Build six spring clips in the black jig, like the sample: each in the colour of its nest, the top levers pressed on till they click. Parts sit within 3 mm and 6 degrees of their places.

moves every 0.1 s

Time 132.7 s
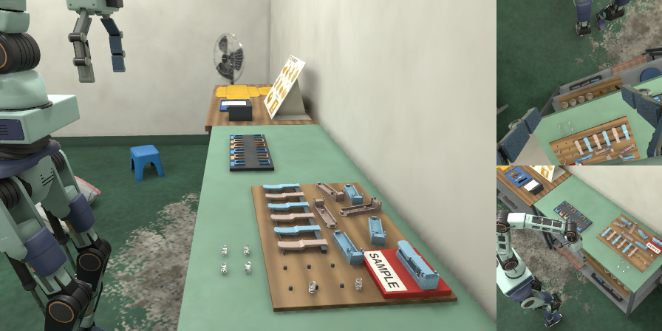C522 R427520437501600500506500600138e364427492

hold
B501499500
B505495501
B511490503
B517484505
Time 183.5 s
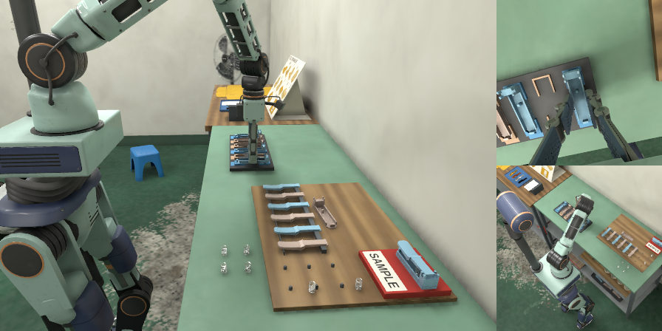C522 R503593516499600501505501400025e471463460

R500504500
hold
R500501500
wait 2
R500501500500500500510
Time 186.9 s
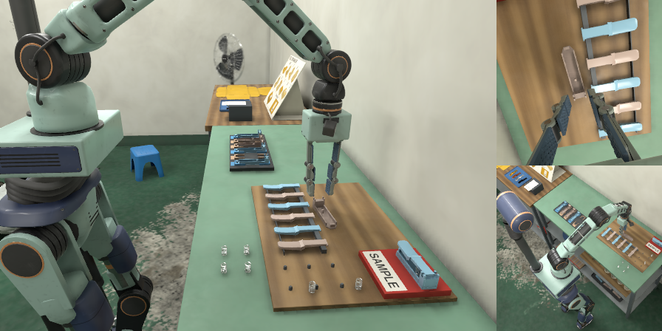C522 R543586446500600500401500486035e473465432

R500504500
R499509499501500499500
R499511499
R500511500500500500500
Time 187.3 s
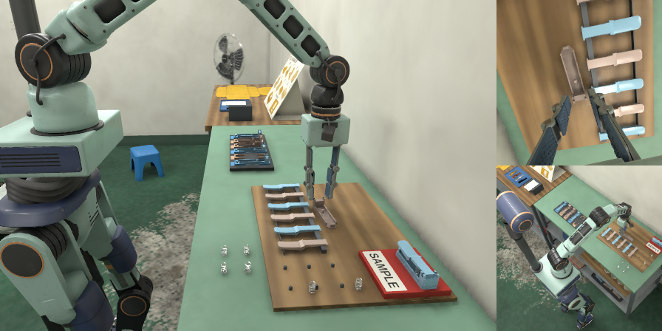C522 R543589445501600501401501486035e474466432

R500508500
hold
hold
R500500500500500500465
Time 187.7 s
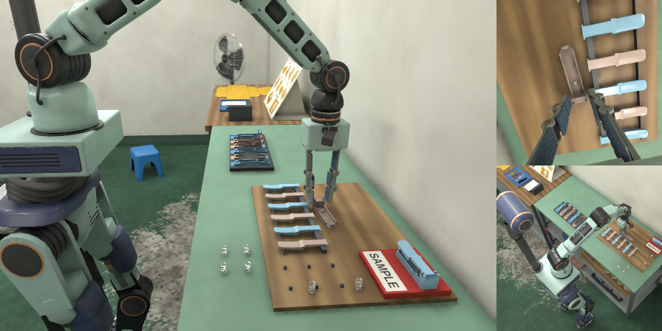C522 R543591445500600500401500486035e475467432

hold
hold
hold
hold
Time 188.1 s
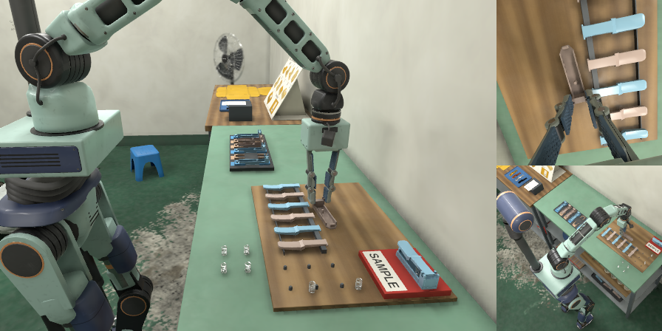C522 R543591445500600500401500486025e475467432

hold
hold
hold
R500491500
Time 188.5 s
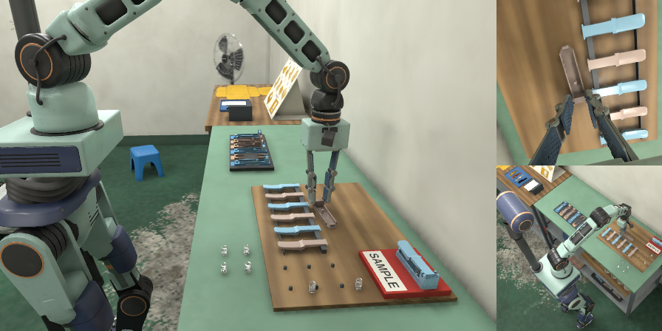C522 R543591445500600500401500486025e475467432

R499481502
R495474514500504500500
R490475528500509500500
R487483540500516500500
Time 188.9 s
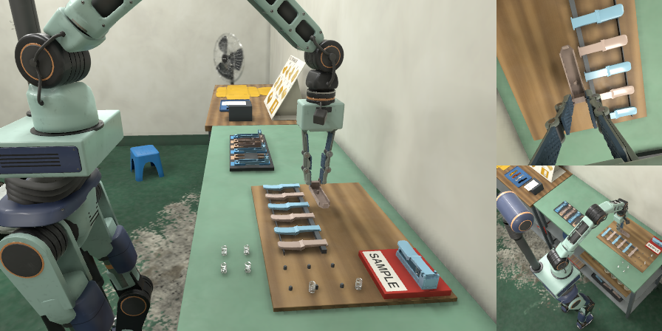C522 R541581452501600500400501492025e471460436

R485493545500523500500
R484498547500528501500
R484499548500531501500
R483500549500532500500
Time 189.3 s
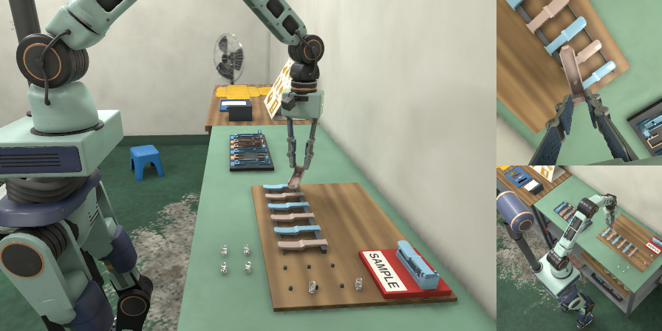C522 R533580474500600500407500538025e468456450

R484500549500532500500
R484500549500532500500
R484500549500532500500
R483500549500532500500
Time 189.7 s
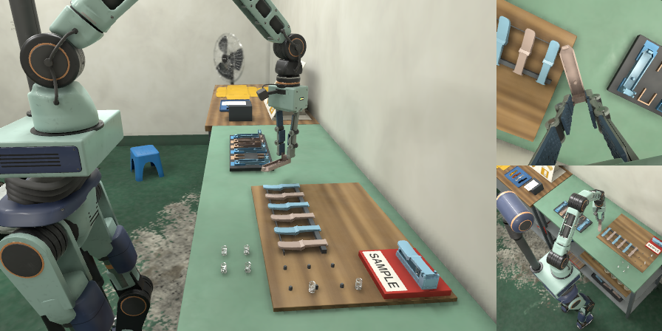C522 R526580496501600500436501577025e464455465

R484500548501531500500
R484500548501531500500
R484500548500531500500
R484500548500527500500
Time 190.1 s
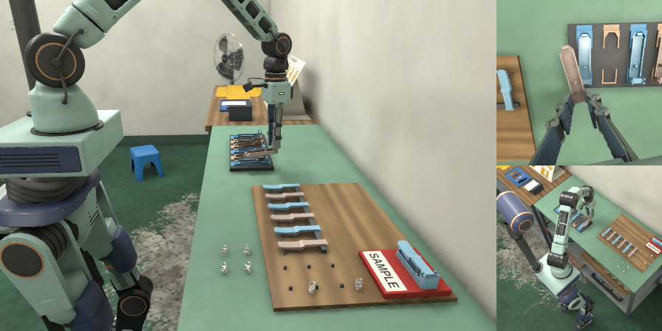C522 R518579517500600500477500597025e459456480

R484502546500523500500
R488509535500514500500
R492515523501507500500
R497517510
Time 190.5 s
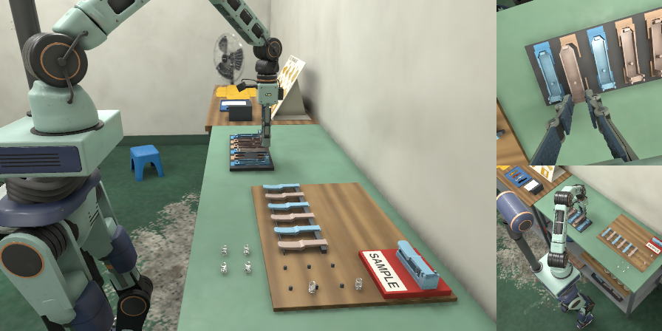C522 R513584531500600500495500600025e456461491

R500513503
R500508500
R500502500
hold
hold
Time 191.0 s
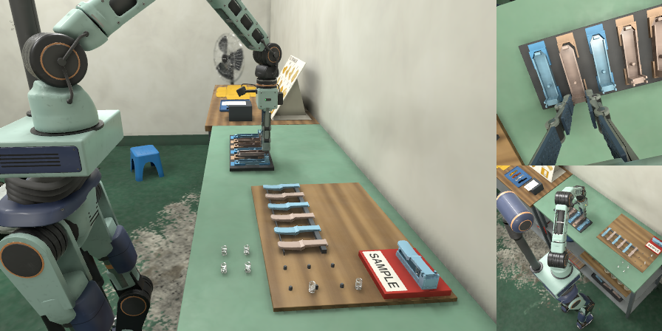C522 R514587531500600501495499600025e457463491

R498501501500501500500
R496503502
hold
R499502500
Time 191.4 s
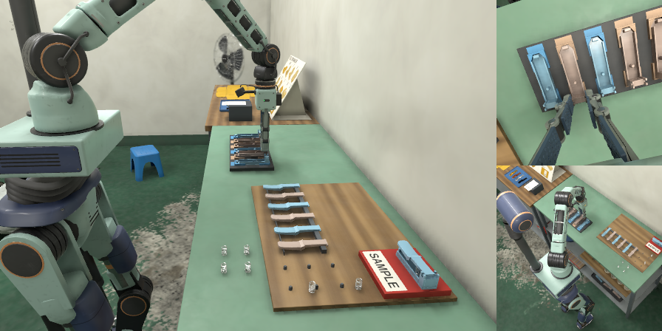C522 R513588531500600501496499600025e457463492

R500503499
R500504500
R500505500
R500504500
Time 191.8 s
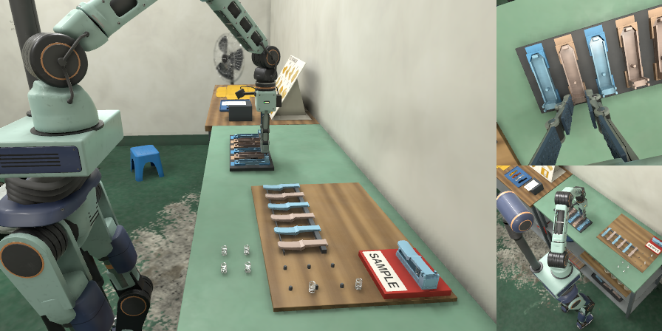C522 R513589531500600501496499600025e457464492

R500503500
hold
hold
R500501500500500500510
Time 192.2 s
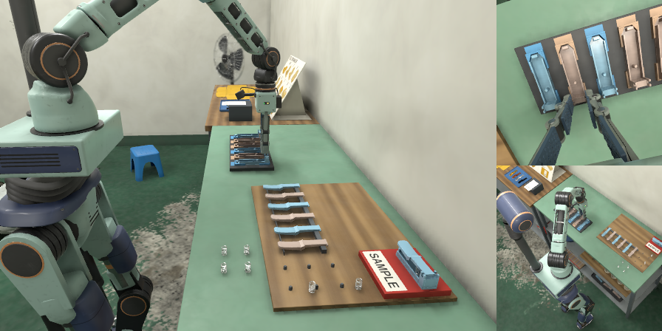C522 R513590531500600501496499600025e457464492

hold
hold
hold
R499494499
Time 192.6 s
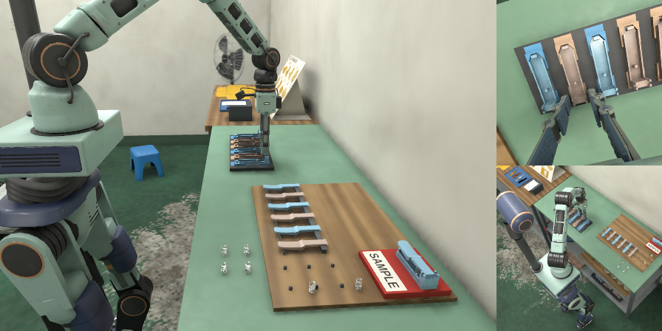C522 R513590531500600500496500600035e458464492

R499484498
R498481485
R496487465500501500500
R495494450500502500487
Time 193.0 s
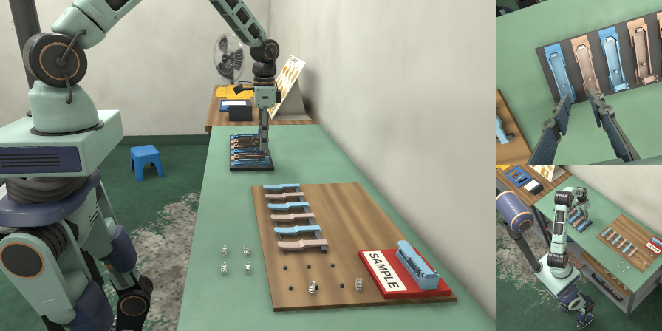C522 R511584521501600501497499600035e455457487

R495498445500503500500
R494500445500504500500
R493500445500505501500
R493499444499505501500
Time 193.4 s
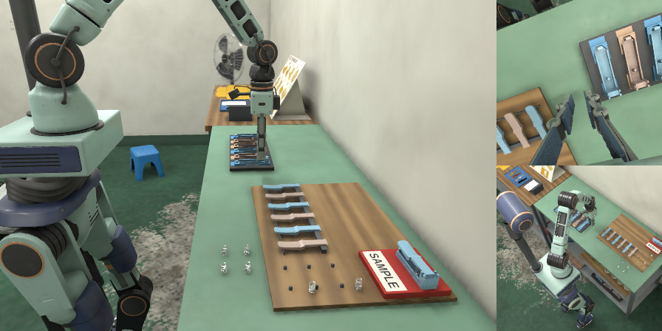C522 R509583497500600501504499600022e454449475

R494500444499505500500
R494500445499506500500
R494500444499506501500
R494500445500505501500
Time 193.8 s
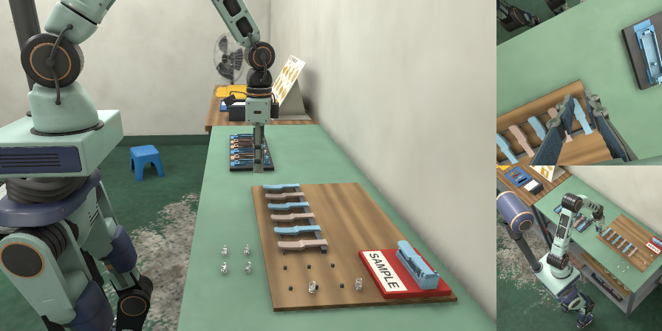C522 R506583473500600501512499599022e454445464

R493500445500505501500
R493499445499505500500
R493500446499505500500
R494500445499505500500
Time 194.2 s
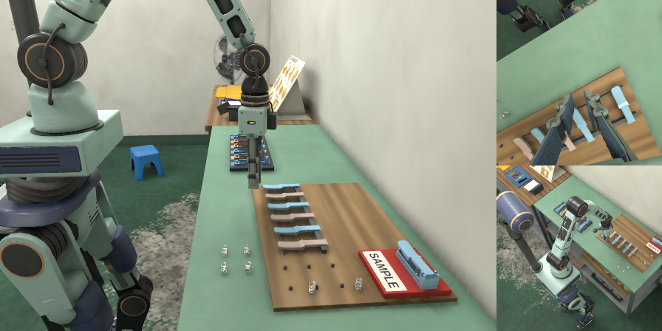C522 R503584449500600501519499598022e453442452

R495500444499506500500
R493500444499506501500
R493500446500505501500
R494501445500505500500
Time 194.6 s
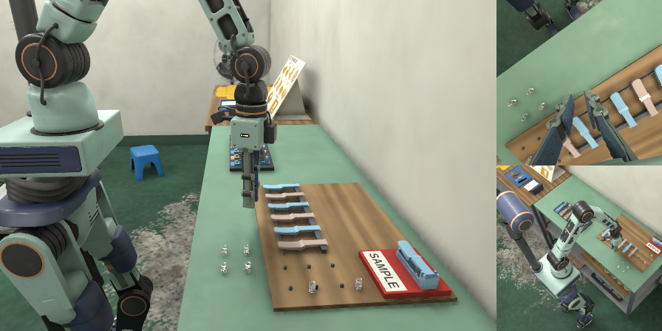C522 R501583424500600501527499596022e453442440

R494501444499505500500
R494505450499504500500
R495511459
R497516473499501500500
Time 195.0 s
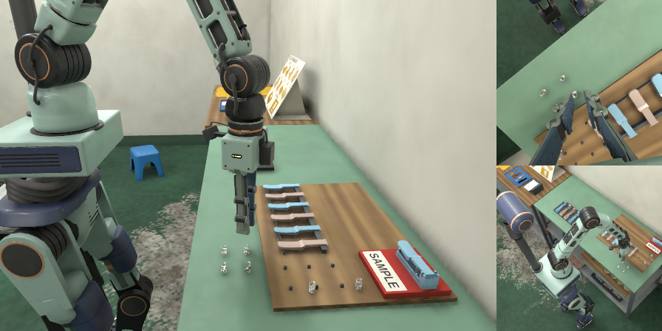C522 R499587404500600500532500595022e454444428

R499516487
R500512497
hold
R500501501
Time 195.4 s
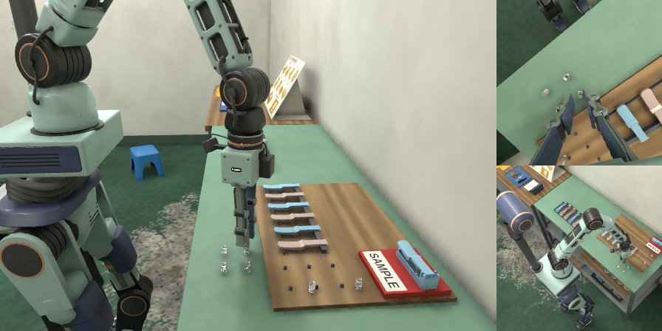C522 R499591402500600500532500595022e457448425

hold
hold
R501504500
R501509501501500500500
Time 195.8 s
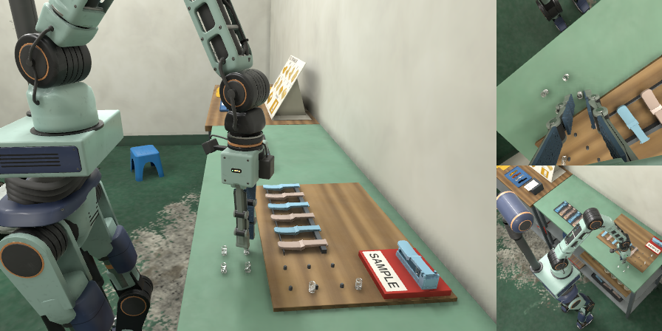C522 R499592402500600499532500595022e457448425

R500512501
R500511500
R500507500
hold
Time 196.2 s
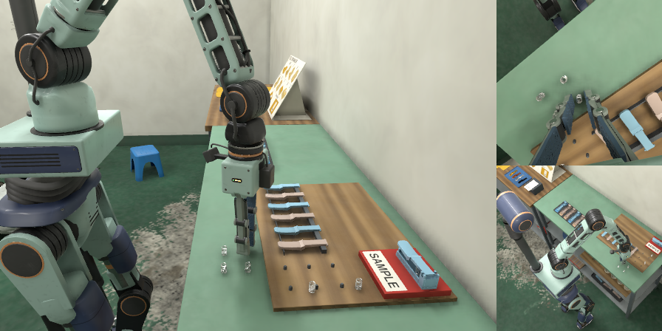C522 R499596403500600500532500595022e459451424

hold
R500500500500500500487
hold
hold
hold
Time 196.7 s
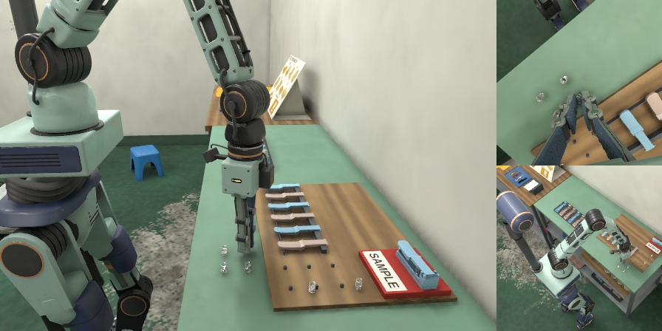C522 R499596403500600500532500595010e459451424

hold
hold
R500490500500500500497
R500479502500500500507
R501470513
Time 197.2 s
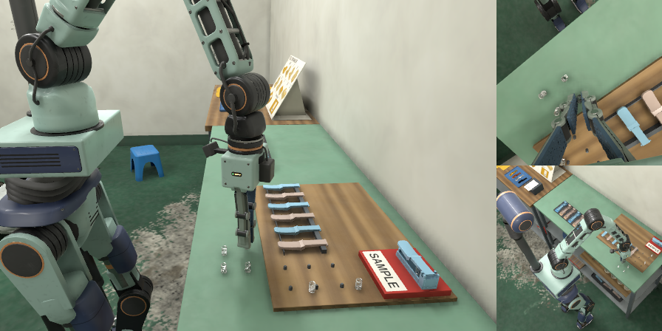C522 R499592403500600500532500595010e457448425

R501468527
R501476541500499500500
R501489550500498500500
R503497554500497500500
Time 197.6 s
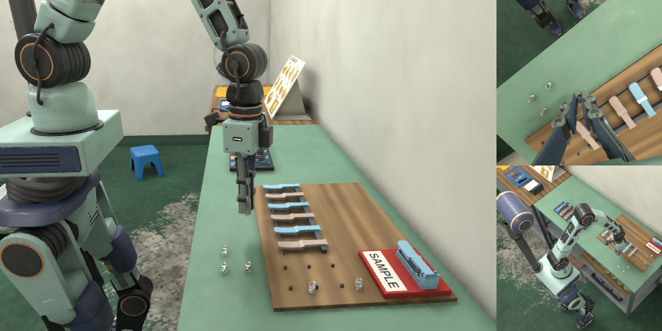C522 R499582419501600500531500595010e451440436

R503500555500497501500
R502500556500497500500
R501500555501496500500
R502500554501496500500
